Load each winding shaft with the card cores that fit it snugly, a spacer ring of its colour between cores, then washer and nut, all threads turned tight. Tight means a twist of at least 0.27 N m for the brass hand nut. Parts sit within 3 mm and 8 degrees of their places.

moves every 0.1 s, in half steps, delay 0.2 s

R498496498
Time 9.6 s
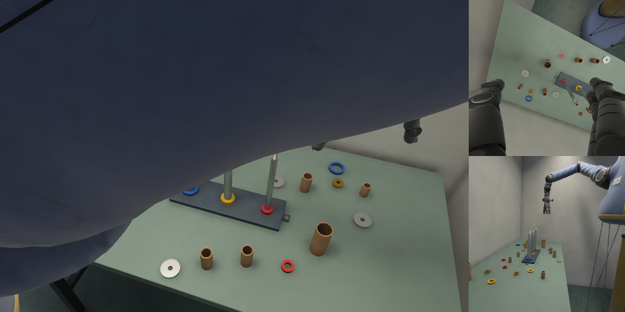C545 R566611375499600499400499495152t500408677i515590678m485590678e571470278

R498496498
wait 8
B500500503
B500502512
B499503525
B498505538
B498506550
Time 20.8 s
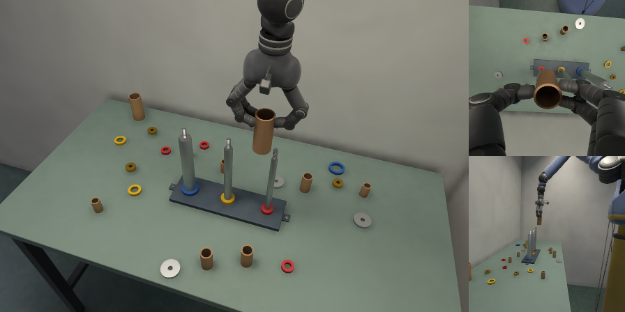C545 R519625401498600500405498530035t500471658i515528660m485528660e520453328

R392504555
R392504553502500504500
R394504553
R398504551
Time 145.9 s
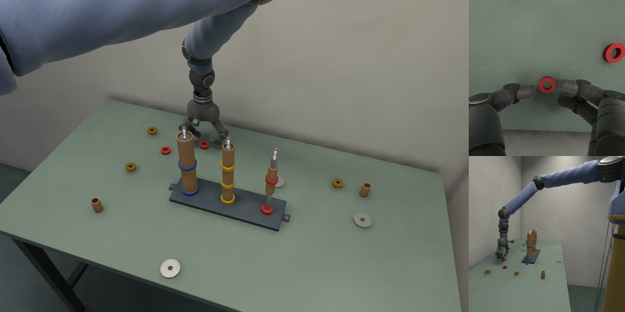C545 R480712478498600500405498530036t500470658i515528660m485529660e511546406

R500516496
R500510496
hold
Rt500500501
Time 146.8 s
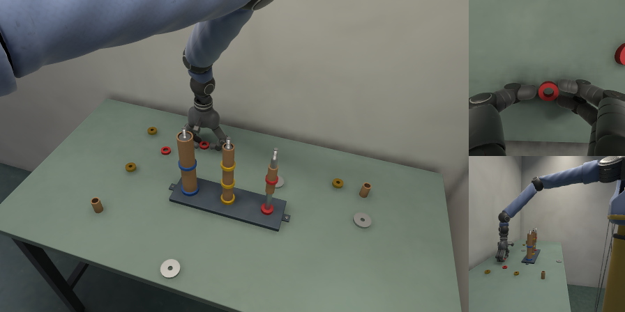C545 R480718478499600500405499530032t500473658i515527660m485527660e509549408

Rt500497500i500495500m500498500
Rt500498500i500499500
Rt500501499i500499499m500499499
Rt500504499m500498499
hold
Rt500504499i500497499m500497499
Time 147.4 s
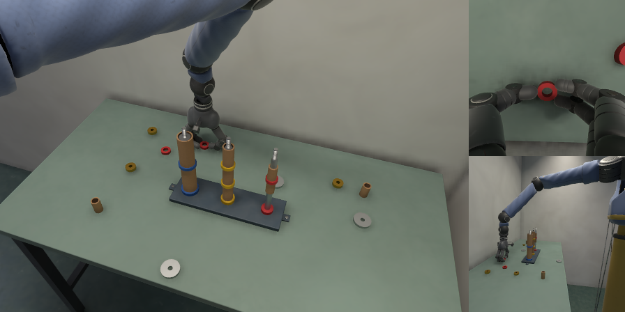C545 R480718478499600500405499530027t500473658i515522660m485523660e509549408

R500494496
R502476494
R507450488
R519422471
R530408455
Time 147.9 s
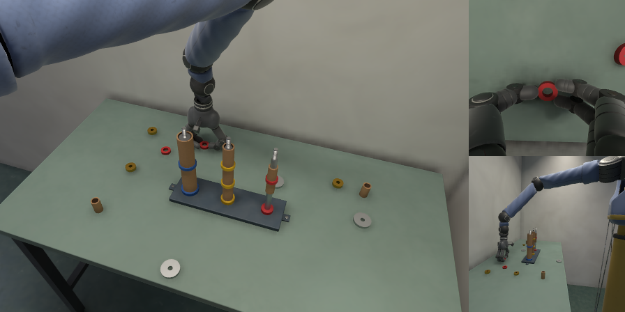C545 R480717478499600500405499530026t500475658i515522660m485523660e510548407

R540404442
R543408438e555446434
R545412436
R547410432
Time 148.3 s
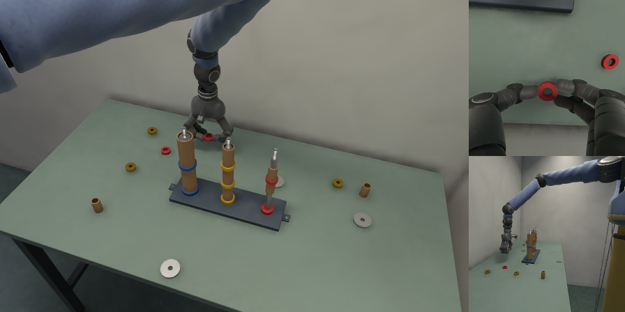C545 R486700470499600501405499530026t500475658i515522660m485523660e520536396

R551410428
R547412432
R547412432
R547412432
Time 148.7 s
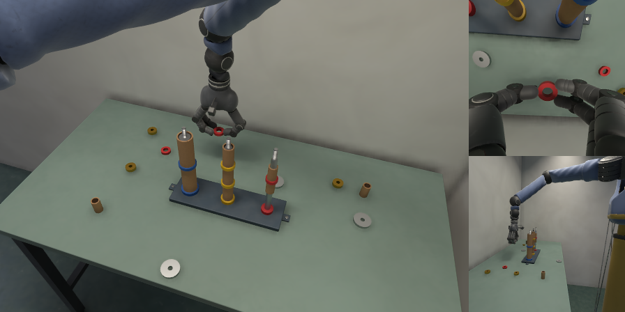C545 R495682457499600501405498530026t500475658i515522660m485523660e531524379

R545414432498500500500
R547418432e522452419
R551424428e520454415
R557434421e516452415
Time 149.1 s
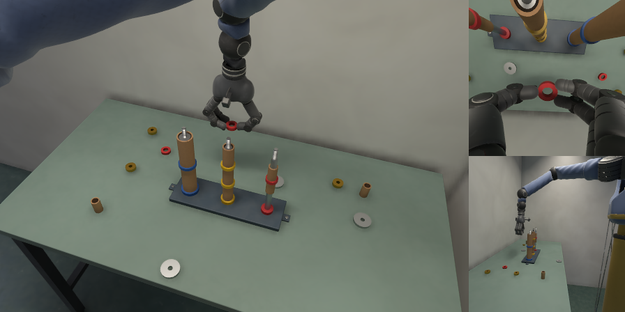C545 R505665443499600501405499530026t500475658i515522660m485523660e538510361

R560446415e512452417
R562460411e508458420
R562474409e507466422
R560486409e503470430
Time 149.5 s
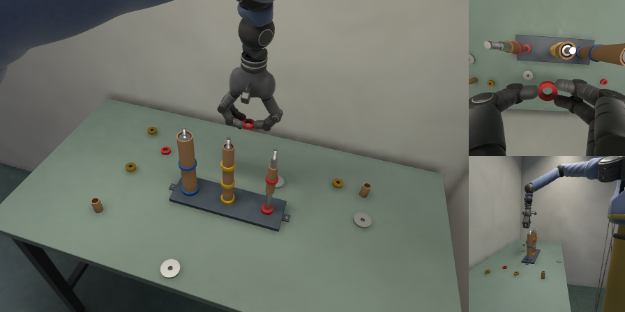C545 R516651427499600501405499530026t500475658i515522660m485523660e542499341

R551494426e502482448
R536498446498500498500e503492468
R517500473
hold
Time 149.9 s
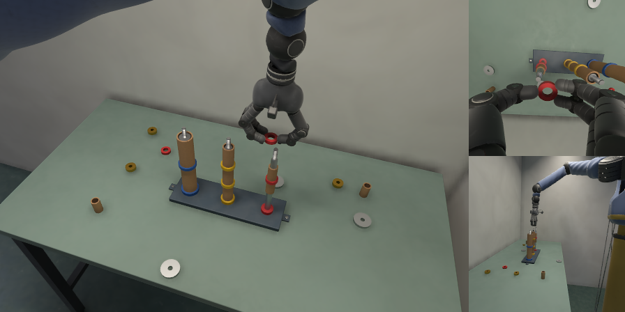C545 R529648409498600500405498530026t500475658i515522660m485523660e543491324

hold
hold
hold
hold
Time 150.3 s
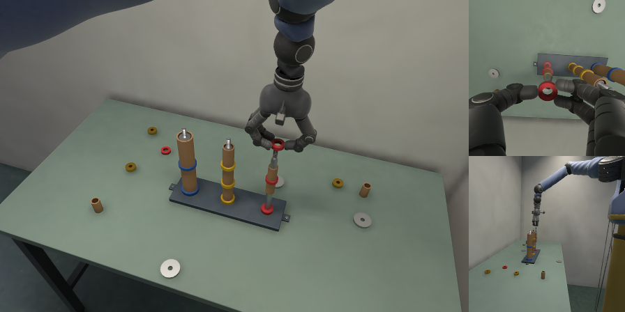C545 R532648406499600500405499530026t500475658i515522660m485523660e543491321

hold
R496498500
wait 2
R496496500
hold
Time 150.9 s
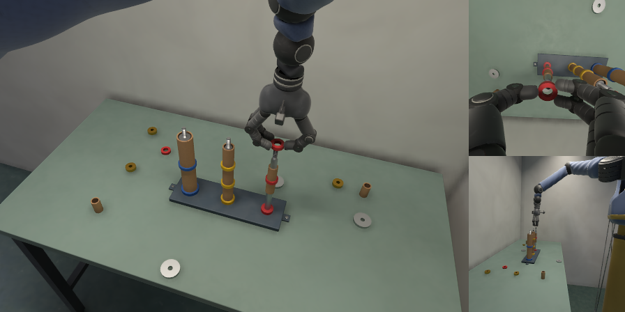C545 R531648406499600500405499530026t500475658i515522660m485523660e543491322

R496502500
R496510502500500498500
R496518502
R496520500
R496522500
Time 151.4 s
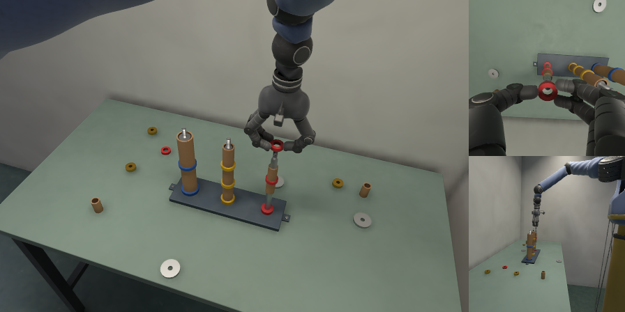C545 R531650406500600500405500530026t500475658i515522660m485523660e543491323

R496524500
R496526500
R496526500
R498526498
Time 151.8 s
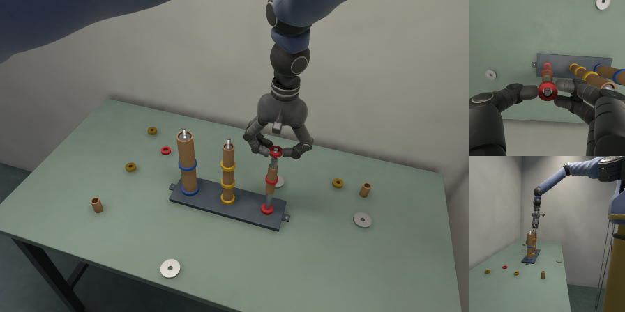C545 R531655406500600499405500530026t500475658i515522660m485523660e544494325

R498528498
R498530500
R498534500e505534524
R498528500
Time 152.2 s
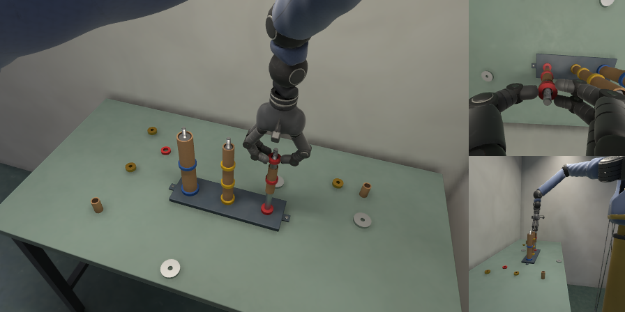C545 R531661406500600499405500530026t500475658i515522660m485523660e544497328

R496514500
hold
hold
hold
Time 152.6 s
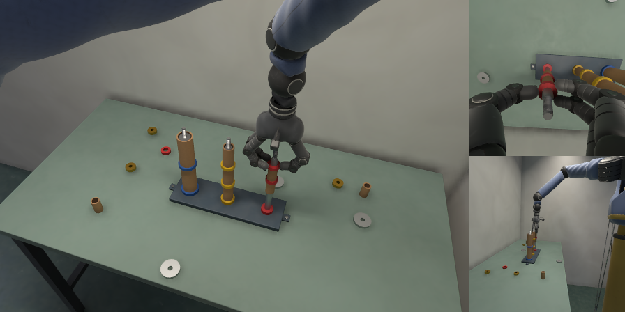C545 R531666406500600499405500530026t500475658i515522660m485523660e545501330

Rt500502500i500498500m500498500
R498496500t500500499i500499500m500499500
R498494500t500498500i500502500m500502500
Rt500497500i500503500m500503500
Rt500497500i500504500m500504500
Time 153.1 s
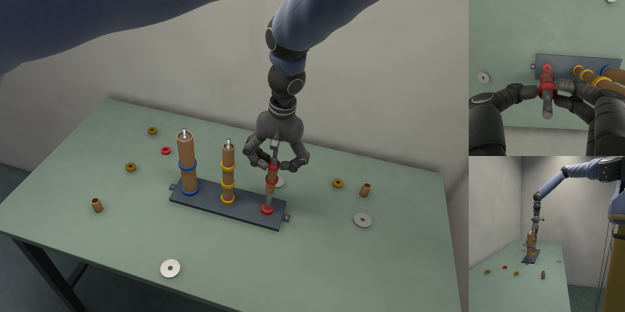C545 R531666406500600500405500530027t500474658i515522660m485523660e545501330

R496492500
R496472500t500499500i500502500
R498448500i500502500
R500418498
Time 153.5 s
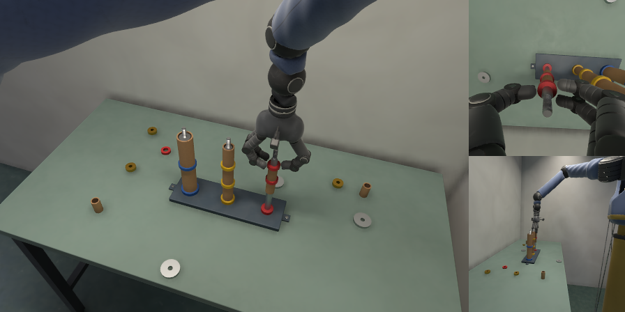C545 R531665407500600500405500530033t500471658i515526660m485527660e545500330

R510400502t500500501e491460468
R542418510
R579454519
R601498526
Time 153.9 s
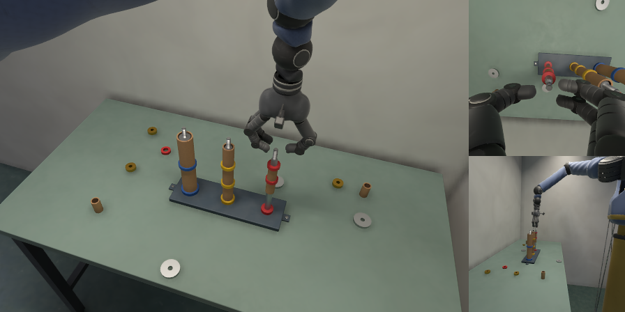C545 R533648407500600500405500530035t500471658i515528660m485527660e543492324

R605528529
R599548526e510548546
R593556522
R587562520
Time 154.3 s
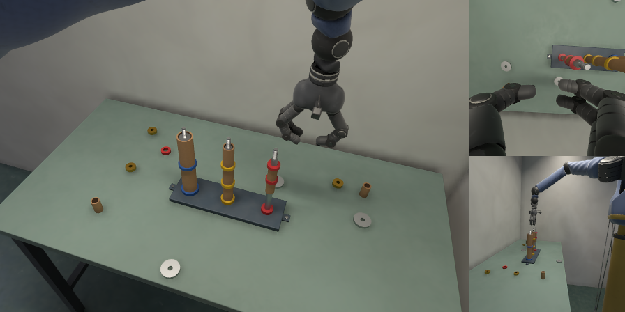C545 R554650412499600499405499530035t500471659i515528660m485527660e543491326

R585566520
R583570520
R585572520
R585572522
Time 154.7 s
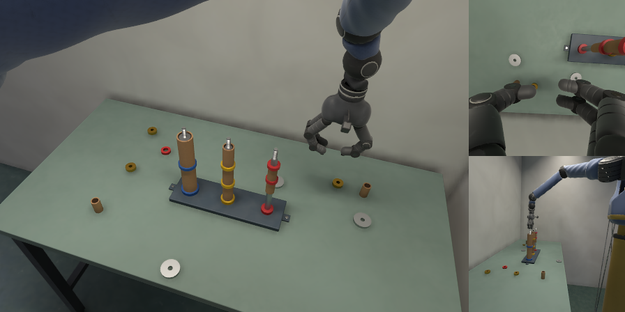C545 R573663416499600499405499530035t500471659i515528660m485527660e544502335

R583572520
R583572520
R579572519
R565564517
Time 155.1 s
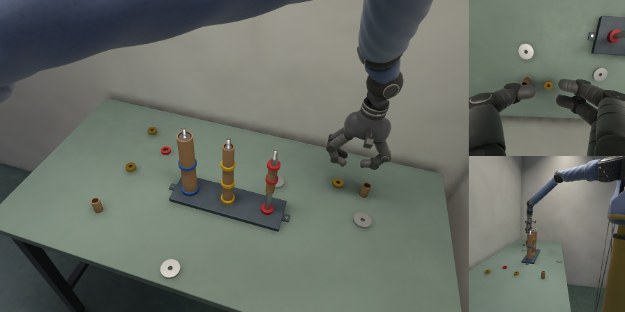C545 R591679421499600499405499530035t500471659i515528660m485527660e544515347

R551554512
R540546510
R532534509e490578534
R518520507e498572506
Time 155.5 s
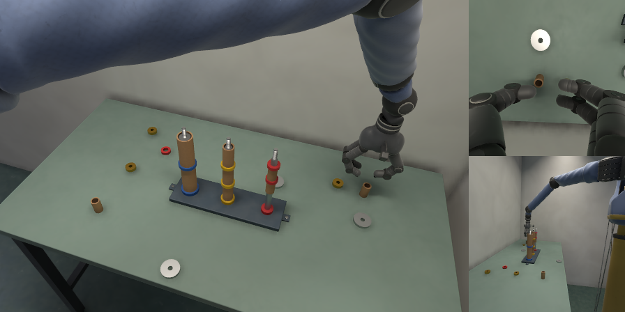C545 R604692424499600499405499530035t500471659i515528660m485527660e542531359

R504514500e501570488
R498512496e503574488
R500514494e498574498
R498524496e494584504
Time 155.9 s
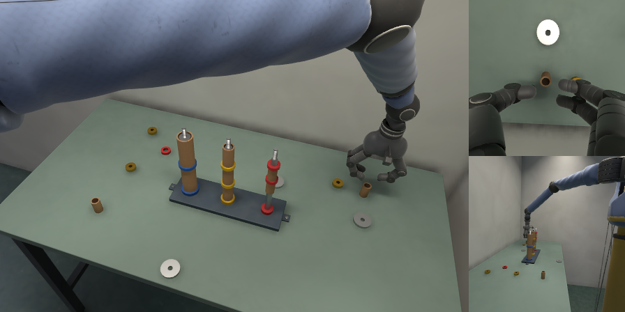C545 R609696426500600500405500530035t500471659i515528660m485527660e542542359

R496520498e492574506
R496508496498500500500e489552513
R494502496e487530519
R494496496
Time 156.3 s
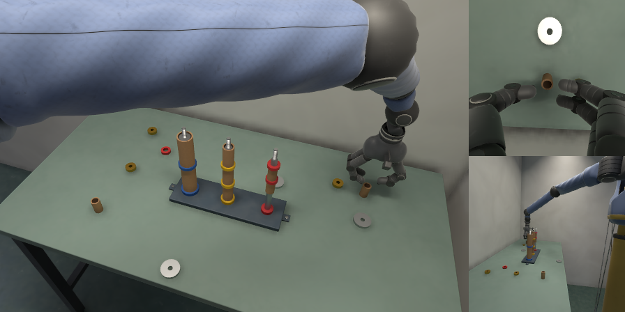C545 R609700426500600500405500530035t500471659i515528660m485527660e543553355

hold
Rt500503500i500497500m500498500
R496506498t500502499i500499499e487542517
R496518498t500502500i500498500e485568515
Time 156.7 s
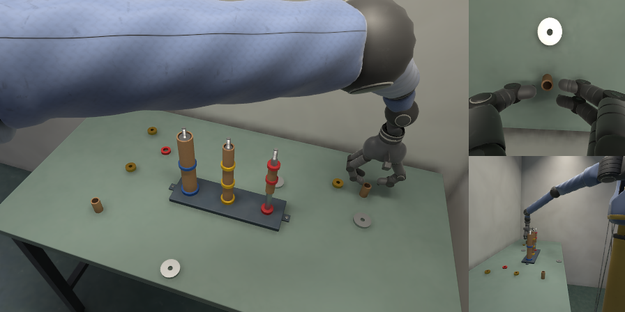C545 R609700426500600500405500530035t500471659i515528660m485527660e543555355

R494526498t500501500e481582517
R494528496t500499500i500500501e477582523
R492530496t500501499i500499499m500498499e471580527
R492530494t500501500i500499500m500499500e469578533
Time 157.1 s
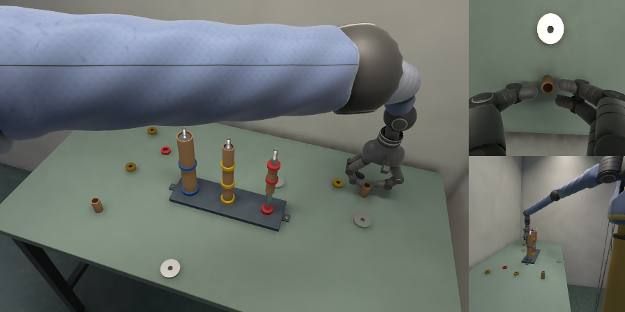C545 R610705426500600500405500530030t500473659i515526660m485526660e542563354

R492528496t500501500m500500501e466572538
R492520494m500501500e470558537
R490508494
hold
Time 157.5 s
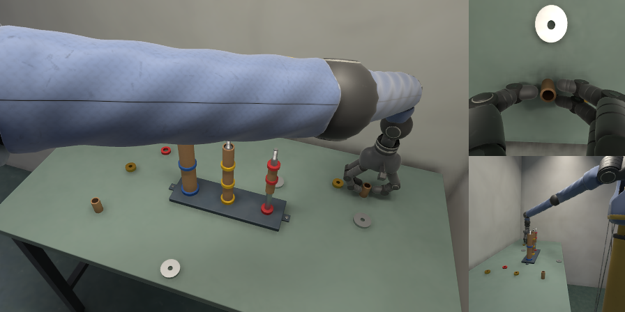C545 R610711426500600500405500530029t500474658i515525660m485525660e539576356

hold
hold
hold
hold
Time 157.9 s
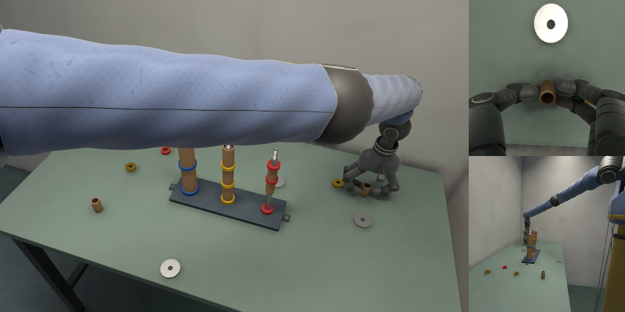C545 R610712426500600500405500530029t500474658i515525660m485525660e538578356

R490496494
hold
hold
hold
Rt500504500i500496500m500496500
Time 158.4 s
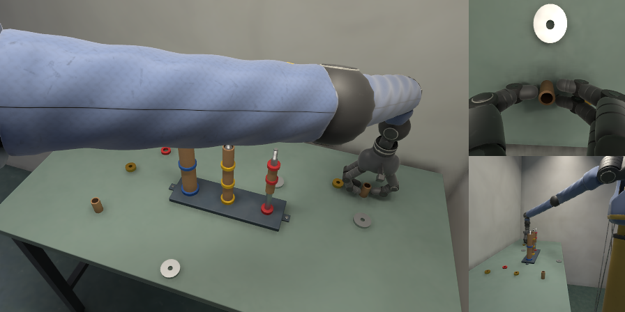C545 R609712426500600500405500530029t500474658i515525660m485525660e538578355

R490498494i500495500
Rt500504500i500495500m500496500
Rt500503500i500495500m500496500
R494496496t500503500i500495500m500496500
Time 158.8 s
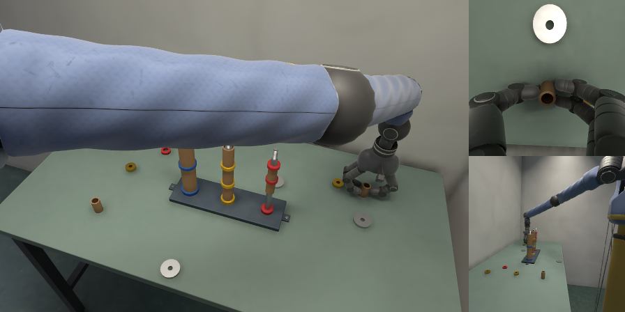C545 R609712426500600500405500530023t500477658i515522660m485522660e538578355

Ri500495500m500496500
Rt500498500i500495500m500501500
Ri500495500
Ri500495500
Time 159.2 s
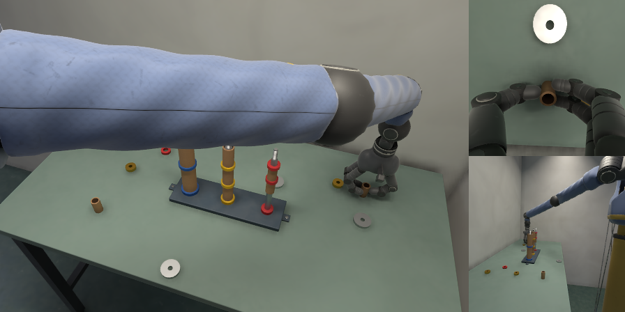C545 R609712426500600500405500530017t500479659i515516660m485520660e538578355

R492494494t500503499i500499499m500498499
R490476494t500507497i500498498m500495498
R486456493t500508497m500494498e508490490
R473442489500500502500i500496497
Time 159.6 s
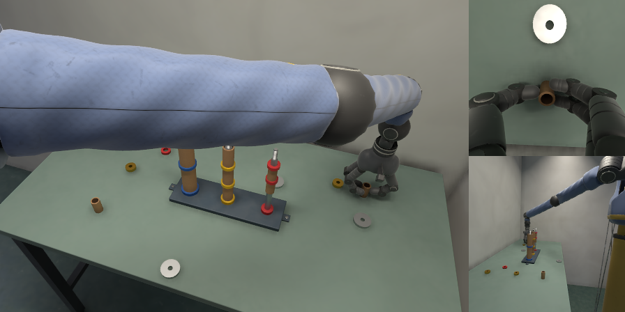C545 R609712426500600500405500530017t500478658i515513660m485520660e538578355

R461442486t500506497i500495497m500494498
R455442488t500508496i500493496m500492497
R443436484t500509495m500491496
R429426483t500510495i500491496m500490496
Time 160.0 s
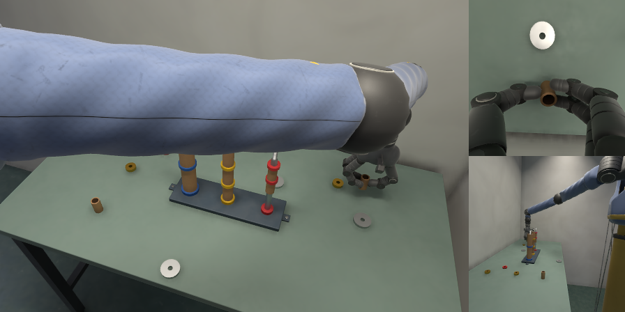C545 R604701424500600500405500530014t500480658i515514660m485519659e544571344

R423422481t500511494i500491495m500490495
R419422482500500504500t500512494i500490495m500488495e512480443
R419424482
R419426482500500504500
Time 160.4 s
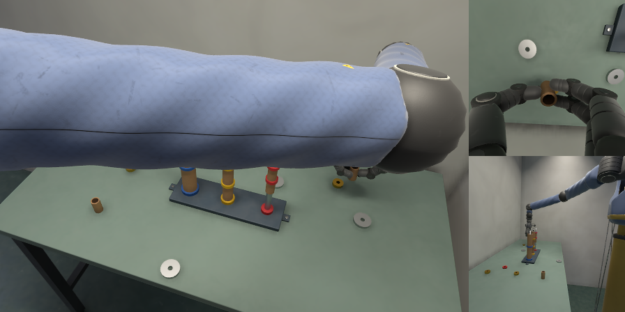C545 R590686421500600500405500530014t500480658i515513660m485519660e549562328

R419426482500500504500
R419426482e505484468
R419424482e503488472
R417424482500500504500e503486478
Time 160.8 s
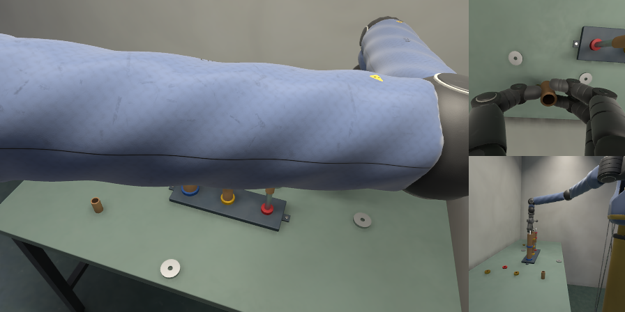C545 R574671417499600501405499530013t500480658i515513660m485519660e551557314

R417426482e501486478
R419426482498500506500e501474482
R417426482e504456494
R417430482498500504500e504444494
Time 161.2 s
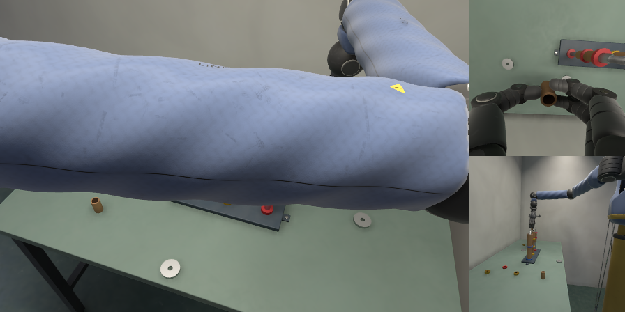C545 R558655413498600501405498530013t500480658i515513660m485519660e552553305

R415438482
R415448482500500504500e500396500
R423468483e497384512
R433486485e495398518
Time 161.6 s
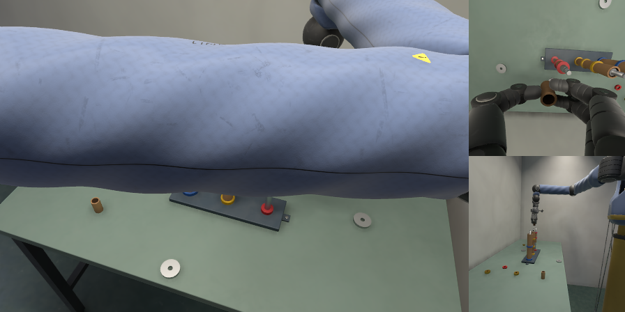C545 R541642409497600501405497530013t500480658i515513660m485519660e552543301

R454498492e497452514
Rt500512494m500488493e499486512
R496500500t500512495
Rt500508497i500494497m500491495
